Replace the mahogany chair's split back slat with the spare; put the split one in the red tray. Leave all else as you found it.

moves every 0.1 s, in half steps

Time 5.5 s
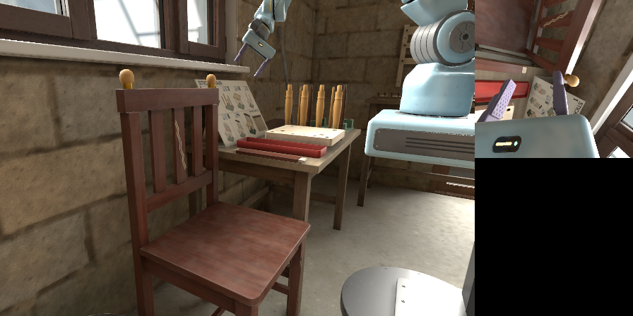C516 R496486485444582488417444498066e562392439

R448498585484580494500e438546477
R446500575487574494500e432556468
R443502564488568492500e432564471
R441504557490564491500e432570474
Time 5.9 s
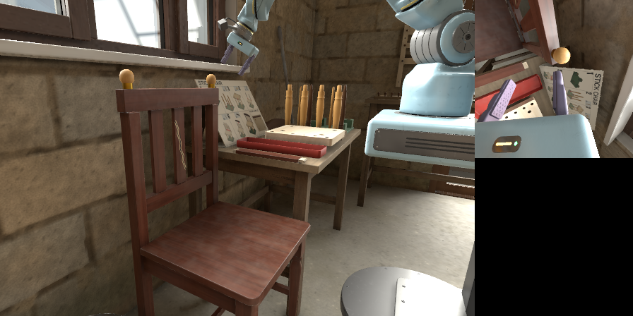C516 R485486501449585509426451547066e549403434

R439506550491562492500e431578478
R443506540494554495500e440576484
R451504534497546497500e451570489
R467502522499530499500
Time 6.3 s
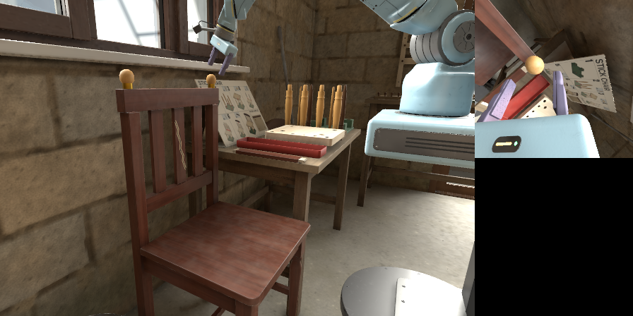C516 R473487510459588523447456572066e536419431

R486502509500514500500
hold
hold
hold
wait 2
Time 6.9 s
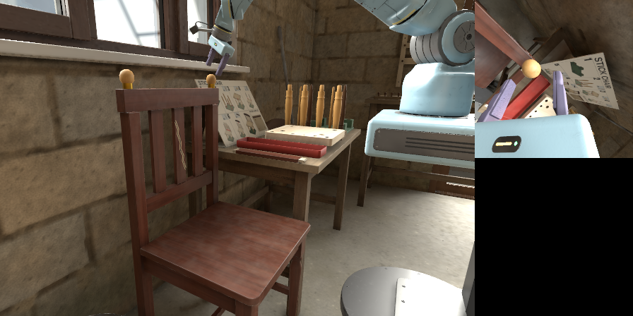C516 R472487510460588525449456574066e534422430

R503506503489520501500
R507514507479542500497
R509520508473556497500
R510522504471566496493
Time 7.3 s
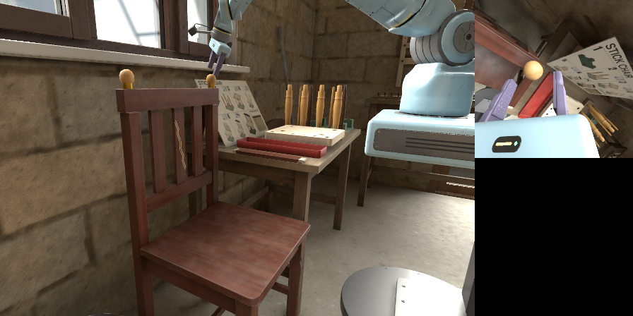C516 R474490511467592523471467590063e531427431

R516526501470576495500
R518528495470584492494
R518526492473586492500e476558503
R514526491477588490496e478558510
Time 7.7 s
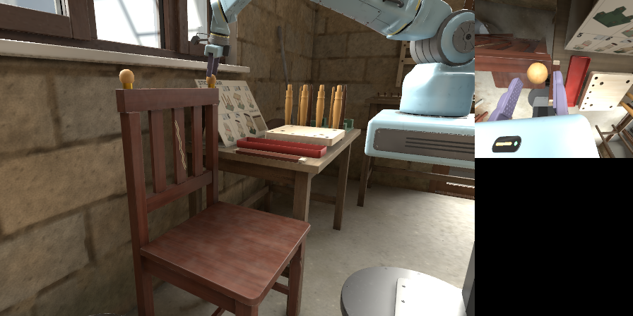C516 R477495511484597517528488595053e526438432

R509526490481582488500e483548517
R508522488484574488500e487540518
R506518487488566489500e490536515
R504516490490556491497
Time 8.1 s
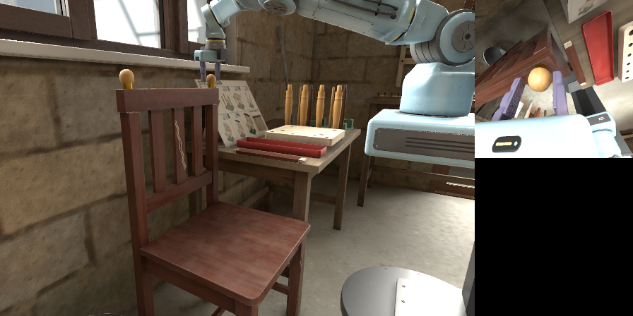C516 R479500508501600509574493566049e523447435

R502512491494544492500
R501508493495532493480
R498504493497518497500
R496500499500502500500
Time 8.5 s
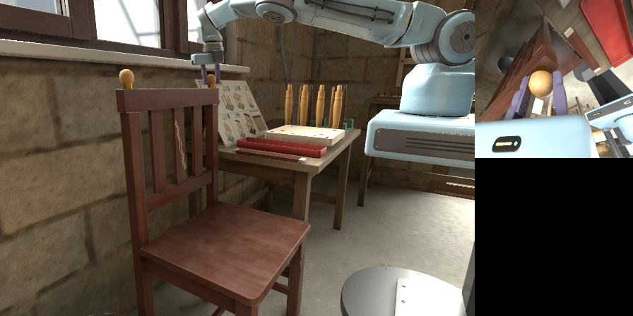C516 R479502506507600504588492546033e522451438

R495500503500478500500
R495500506500452500500
R491500510500420500500
R485500511500398500490
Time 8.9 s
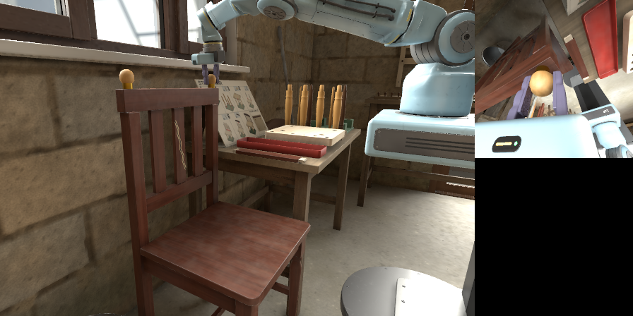C516 R478502508505600506569492572032e523448439

R484498509501386499500
R482498505501384499500e511468512
R480498501501384499500e511470515
R480498498501382499500e514468518
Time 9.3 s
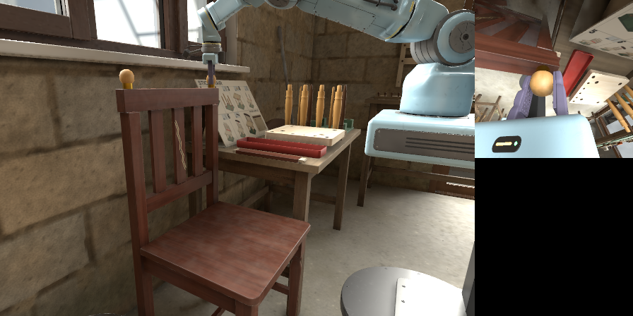C516 R475502509499600508491492599031e526440442

R481498494501382499500e515466519
R481498491501382499500e518466522
R485498487500382500500e517468523
R488498484500384500500
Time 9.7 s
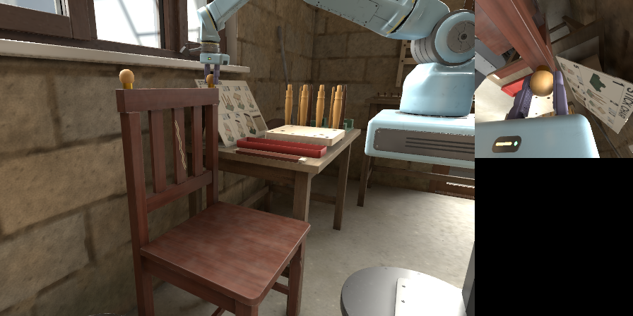C516 R472502507494600504418492557031e529434446

R492498482500384500500
R496498480500382500500
R499498480500384500500
R503498481500384500500
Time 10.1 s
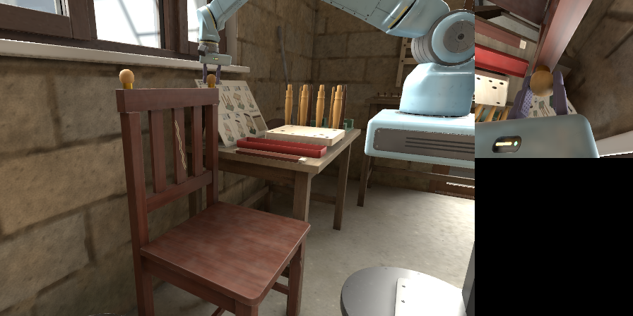C516 R471502504492600498403492475031e533428453

R508498483500384500500
R512500484501384499500
R516500488501384499500e514488523
R518500492500386497500e513492522
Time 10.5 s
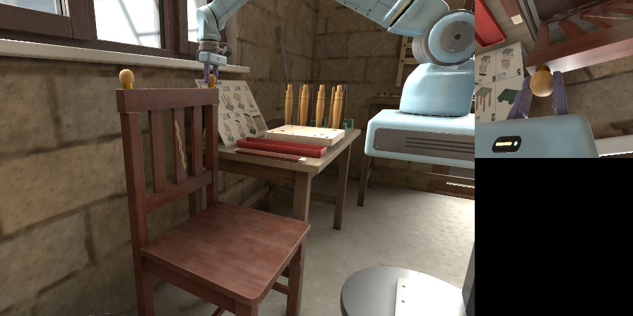C516 R473502501496600493456492411031e537424459

R520500496500384497500e513492525
R520500499501384499500
R520500505501384499500
R519500509501384499500
